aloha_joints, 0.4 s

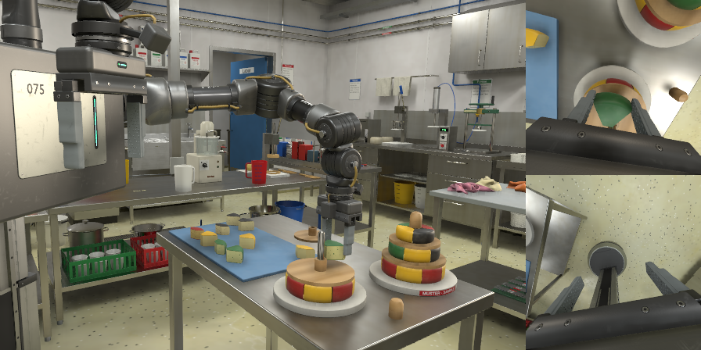R joints 133 30 -92 136 -74 39 -159, 347 -172 382, 0 0 -100, 0 -100 0, 110. L joints 99 41 -119 81 -68 10 1, 576 391 110, 0 0 -100, 77 -63 0, 61. Torso joints 800. Base. Camera 680 -618 439, -28 95 -15, 96 29 2
[1.720, 0.708, -2.076, 1.411, -1.186, 0.176, 0.021, 0.56, 2.320, 0.520, -1.602, 2.376, -1.297, 0.688, -2.768, 1.00, 0.800, 0.000, 0.000, 0.000]

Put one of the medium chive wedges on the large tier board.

[1.678, 0.673, -2.068, 1.389, -1.159, 0.154, 0.042, 0.53, 2.319, 0.523, -1.603, 2.376, -1.298, 0.688, -2.770, 1.00, 0.800, 0.000, 0.000, 0.000]
